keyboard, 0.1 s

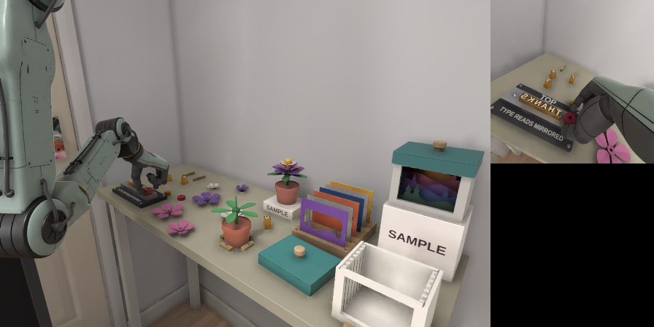R -329 365 906, -21 96 18, 68 1 74, 21, tips 20 28 149, 20 84 150, 8 52 88, -13 49 79. Base. Camera 419, 0 30 95, 100 1 0

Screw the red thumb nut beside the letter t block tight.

> r1 x1
